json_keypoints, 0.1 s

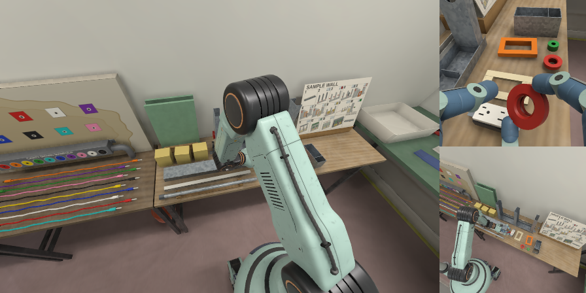R 451 -113 133, 23 -87 -43, -87 2 -49, 41, tips 0 -24 145, 29 13 146, -27 12 146. Base. Head -12 50. Camera 45 194 759, 63 -13 -77, -21 -98 0
{"arm": {"points": [424.4, -8.0, 185.0, 478.0, -113.2, 147.7, 425.0, -112.1, 118.0], "thumb": [0.0, -24.4, 144.6], "index": [28.5, 13.0, 146.1], "middle": [-26.8, 11.9, 145.9]}, "base": [0.0, 0.0, 0.000], "head": [-0.208, 0.874]}

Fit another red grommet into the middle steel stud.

{"arm": {"points": [436.5, 11.8, 186.8, 502.9, -82.8, 147.2, 460.9, -94.4, 131.5], "thumb": [0.0, -24.2, 144.6], "index": [19.9, 12.0, 144.1], "middle": [-18.4, 10.8, 144.1]}}
